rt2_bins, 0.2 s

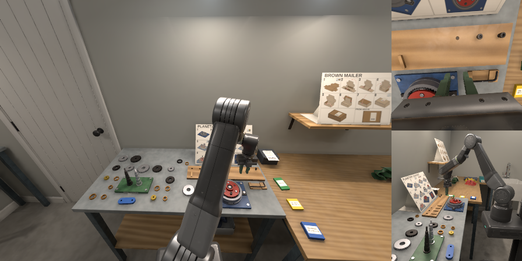R 481 -361 934, -1 0 -100, -9 -100 0, 28. Base. Camera -78 -10 1552, 87 -8 -48, -9 -100 0

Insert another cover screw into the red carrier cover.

0 156 101 122 129 127 126 189 128 128 128
